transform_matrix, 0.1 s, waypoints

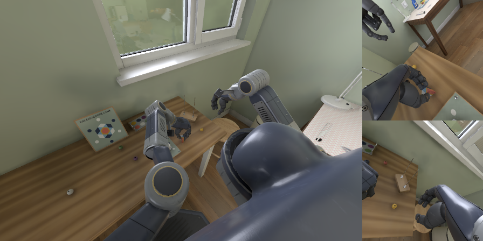R 347 -480 923, 0 0 -100, 94 -35 0, 23, tips 15 28 125, 24 66 125, 7 66 125, -10 40 66, -21 39 59. L 399 -303 793, 0 0 -100, 30 95 0, 14, tips 15 -28 125, 24 -58 125, 6 -57 126, -10 -40 66, -21 -39 60. Base. Camera 96 -53 1327, 55 -42 -72, -61 -79 0
right matrix: 0.345 0.938 0.001 0.347 0.938 -0.345 -0.001 -0.480 -0.001 0.001 -1.000 0.923; gripper: 0.023; thumb: 0.015 0.028 0.125; index: 0.024 0.066 0.125; middle: 0.007 0.066 0.125; ring: -0.010 0.040 0.066; little: -0.021 0.039 0.059
left matrix: -0.954 0.300 0.000 0.399 0.300 0.954 -0.003 -0.303 -0.001 -0.003 -1.000 0.793; gripper: 0.014; thumb: 0.015 -0.028 0.125; index: 0.024 -0.058 0.125; middle: 0.006 -0.057 0.126; ring: -0.010 -0.040 0.066; little: -0.021 -0.039 0.060
base: 0.000 0.000 0.000

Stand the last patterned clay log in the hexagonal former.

right matrix: 0.350 0.937 -0.002 0.347 0.937 -0.350 -0.001 -0.480 -0.002 -0.002 -1.000 0.922; thumb: 0.015 0.027 0.125; ring: -0.010 0.041 0.065; little: -0.021 0.040 0.059
left matrix: -0.956 0.292 0.005 0.405 0.292 0.956 0.000 -0.295 -0.005 0.002 -1.000 0.833; gripper: 0.000; thumb: 0.015 -0.030 0.125; middle: 0.006 -0.050 0.125; ring: -0.010 -0.041 0.066; little: -0.021 -0.039 0.059
